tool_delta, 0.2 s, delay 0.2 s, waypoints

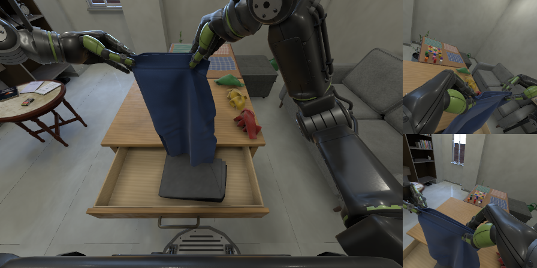R -19 169 388, -50 86 8, -9 -15 99, 1, tips 18 34 126, 22 51 126, 7 48 125, -12 46 122, -28 88 110. L -179 167 392, 90 42 -8, -8 -1 -100, 0, tips 13 -38 125, 22 -51 126, 1 -51 127, -12 -47 122, -28 -49 109. Base. Head 0 50. Camera 1337, 0 77 64, 100 0 0

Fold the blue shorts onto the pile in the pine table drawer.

R499501500499501501499t503542479i497477489m498490494r500500500l500501500 L499500499500500500500t507463480i496523489m504512493r500499500l500499500 B500500500
